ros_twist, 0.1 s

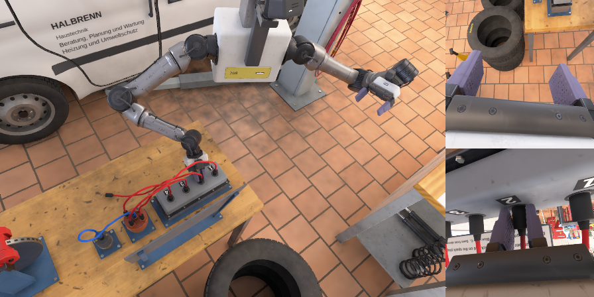R 487 -241 134, 59 19 -78, -31 95 -1, 20. L 388 412 476, 45 -71 -55, -89 -36 -27, 94. Camera 1040 -337 1263, -52 16 -84, 12 99 11

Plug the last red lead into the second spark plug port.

right_twist: {linear: {x: -0.001, y: -0.001, z: 0.010}, angular: {x: 0.00, y: 0.00, z: 0.00}}
right_gripper: {position: 0.000}
left_twist: {linear: {x: 0.000, y: 0.000, z: 0.000}, angular: {x: 0.00, y: 0.00, z: 0.00}}
left_gripper: {position: 0.094}
